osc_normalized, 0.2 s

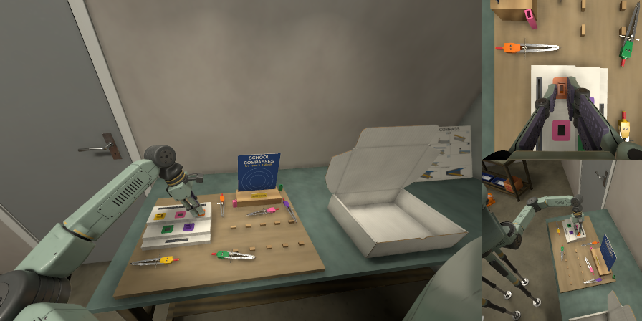R 688 -133 94, -14 -30 -94, -91 42 1, 17. Base. Camera 233 -47 562, 74 -45 -51, -52 -85 0

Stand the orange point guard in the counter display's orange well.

[0.000, 0.000, 0.019, 0.000, 0.000, 0.000, 0.72, 0.000, 0.000, 0.000]
